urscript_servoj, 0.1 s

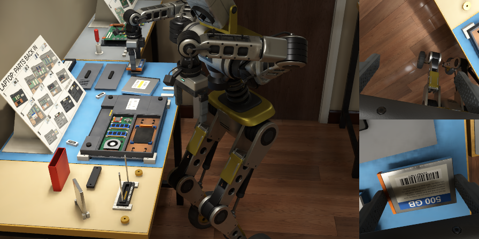R joints 95 137 -92 136 -91 93 -139, 133 -467 43, 1 0 -100, -67 -74 0, 99. L joints -20 129 41 99 129 -97 33, 381 302 270, 0 0 -100, 0 -100 0, 110. Torso joints 348. Base. Camera 1093 1319 1054, -46 -70 -55, -82 57 -3
servoj([1.6525, 2.3976, -1.6001, 2.3676, -1.5955, 1.6264, -2.4338]) # right
rq_move(25) # right
servoj([-0.3578, 2.2566, 0.7240, 1.7366, 2.2459, -1.6874, 0.5780]) # left
rq_move(0) # left
set_torso([0.348])
set_base([0.000, 0.000, 0.0000])

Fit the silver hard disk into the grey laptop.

servoj([1.6323, 2.2774, -1.4765, 2.3903, -1.4975, 1.6915, -2.1489]) # right
rq_move(48) # right
servoj([-0.3601, 2.2535, 0.7218, 1.7418, 2.2426, -1.6822, 0.5793]) # left
set_torso([0.351])
set_base([0.000, 0.000, -0.0002])
